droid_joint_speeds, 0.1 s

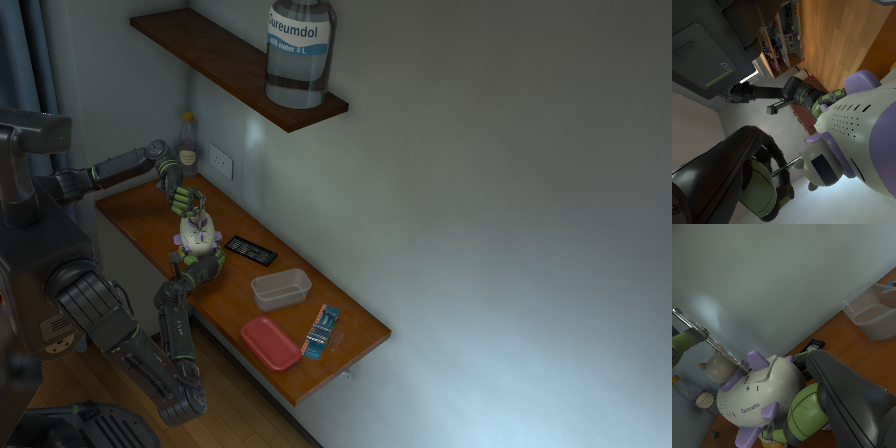R joints 20 30 -59 117 -32 -43 149, 463 20 81, 44 88 -20, 89 -45 -1, 73, tips 16 3 125, 21 92 126, 4 90 125, -12 85 121, -28 104 102. L joints 47 31 -34 95 120 -73 -144, 472 18 219, 44 -88 -19, 90 44 6, 0, tips 17 -38 106, 19 -54 107, 7 -45 63, -10 -44 55, -22 -42 50. Torso joints 399. Base. Camera -292 -1062 1271, 61 49 -62, 71 -70 14

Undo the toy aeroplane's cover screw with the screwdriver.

[0.00, 0.00, 0.00, 0.01, 0.00, -0.01, 0.00, 0.39, 0.000, 0.000, 0.000, 0.000, 0.000, 0.000, 0.000, 0.000, 0.000, 0.000, 0.000, 0.000, 0.000, 0.000, 0.000, -0.47, 0.35, 0.14, 0.91, -0.57, 1.12, 0.61, 1.00, 0.001, -0.016, -0.004, 0.001, 0.009, -0.019, 0.000, 0.000, 0.000, 0.000, 0.000, 0.000, 0.000, 0.000, 0.000, 0.000, 0.000, 0.000, 0.00]
